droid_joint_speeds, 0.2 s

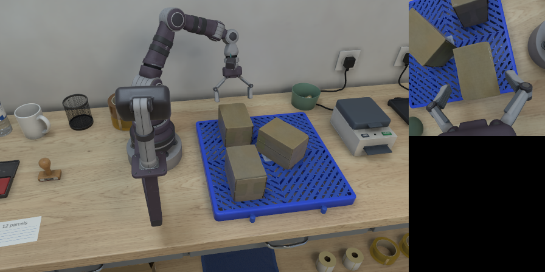R joints -53 34 -32 94 17 66 -83, 255 46 153, 2 -44 -90, -100 -3 0, 92. Camera 32 -794 757, 12 75 -66, 99 -15 1

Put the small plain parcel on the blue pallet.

[-0.95, -0.16, -0.86, -0.07, 0.57, 0.46, -0.82, 0.00]
